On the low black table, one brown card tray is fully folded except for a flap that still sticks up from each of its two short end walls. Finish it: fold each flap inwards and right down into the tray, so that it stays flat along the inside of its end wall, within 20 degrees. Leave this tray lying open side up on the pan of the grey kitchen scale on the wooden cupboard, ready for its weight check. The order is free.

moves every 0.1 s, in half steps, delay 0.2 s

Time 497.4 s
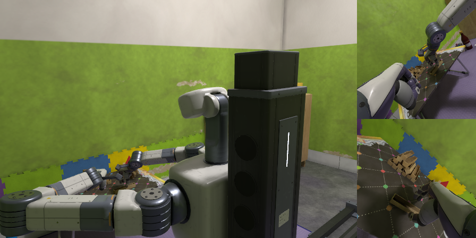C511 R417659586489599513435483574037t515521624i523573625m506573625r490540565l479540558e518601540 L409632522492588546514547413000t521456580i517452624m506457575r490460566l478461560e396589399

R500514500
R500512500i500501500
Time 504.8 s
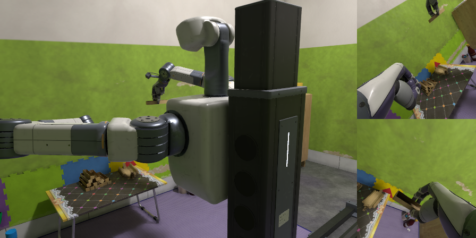C511 R466543620492598516456482588018t515529625i524562626m506562626r490541561l479540555e552520552 L409580522492588546514547413000t521456580i517452624m506457575r490460566l478461560e396539399

R500468500e503462502 L500468500e499464502
R500476500e503470502 L500476500e499470502
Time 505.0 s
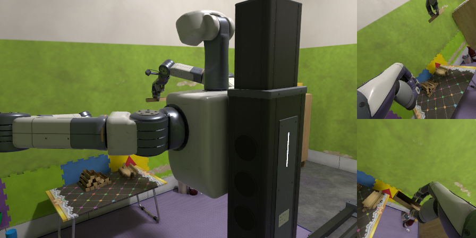C511 R466540620492598516456482588018t515529625i524562626m506562626r490541561l479540555e552516552 L409576522492588546514547413000t521456580i517452624m506457575r490460566l478461560e396535399

R500490500 L500488500
hold
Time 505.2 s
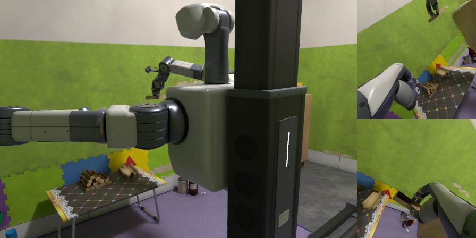C511 R466536620492598516457482588018t515529625i524562626m506562626r490541561l479540555e552512552 L409573522492588546514547413000t521456580i517452624m506457575r490460566l478461560e396531399

hold
hold
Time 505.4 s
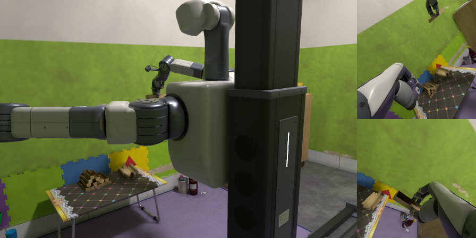C511 R466536620492598516457482588018t515529625i524562626m506562626r490541561l479540555e552510553 L409573522492588546514547413000t521456580i517452624m506457575r490460566l478461560e396529399

hold
L500500500
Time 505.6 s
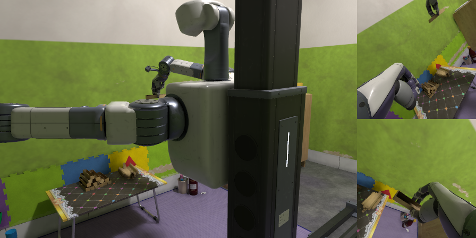C511 R466536621492598516456482588018t515529625i524562626m506562626r490541561l479540555e552511553 L409572522492588546514547413000t521456580i517452624m506457575r490460566l478461560e396529399

B500499500
B500496500
B500490500
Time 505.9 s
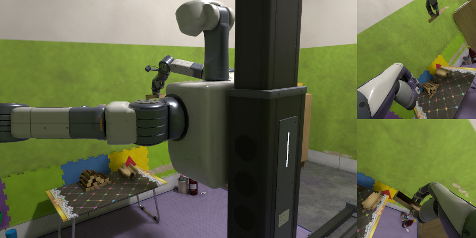C511 R466536620492598516456482588018t515529625i524562626m506562626r490541561l479540555e552511553 L409572522492588546514547413000t521456580i517452624m506457575r490460566l478461560e396529399

B499484500
B499477500
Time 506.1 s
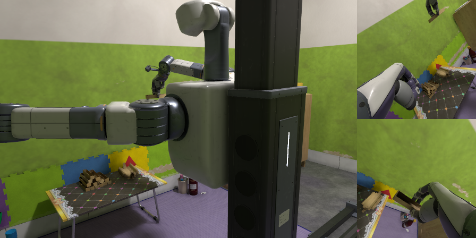C511 R466535621492598516456482588018t515529625i524562626m506562626r490541561l479540555e553511553 L409573523492588546514547413000t521456580i517452624m506457575r490460566l478461560e396529400

B499470500
B498464500
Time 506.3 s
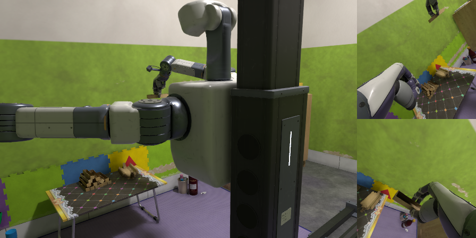C511 R469536623492598516456482588018t515529625i524562626m506562626r490541561l479540555e555511555 L412573524492588546515547413000t521456580i517452624m506457575r490460566l478461560e399529401

B498459500
B498453500
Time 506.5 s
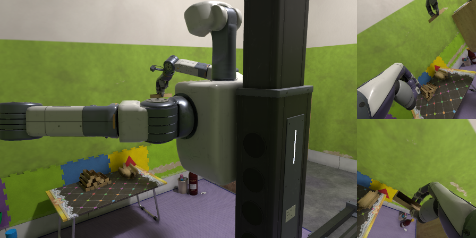C511 R473535626492598516456482588018t515529625i524562626m506562626r490541561l479540555e560511558 L416573528492588546515547413000t521456580i517452624m506457575r490460566l478461560e403529405

B498447500
B497443500
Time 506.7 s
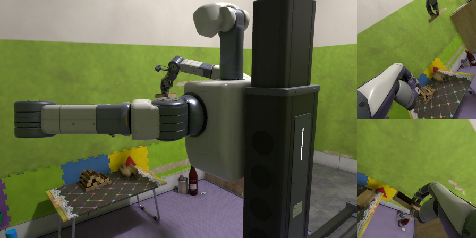C511 R480535631492598516457482588018t515529625i524562626m506562626r490541561l479540555e566511563 L423572533492588546514547413000t521456580i517452624m506457575r490460566l478461560e410529410

B497439500
B497436501
